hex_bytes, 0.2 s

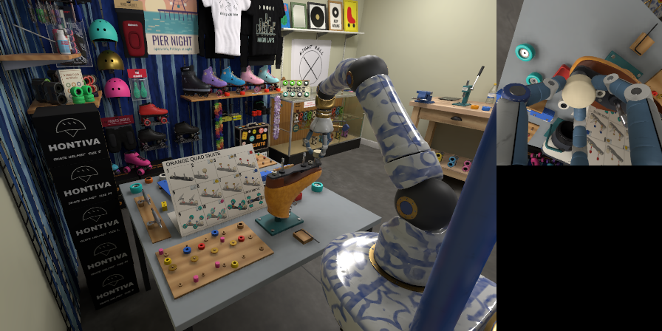R 295 386 1021, -1 100 0, -81 -1 -59, 38, tips 0 -27 146, 23 13 147, -23 15 147. Base. Camera 1424, 0 40 92, 100 0 0

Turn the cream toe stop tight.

80580380780781CD56D7E80084A7D87AF7DF7CD8507CD7CB800800800
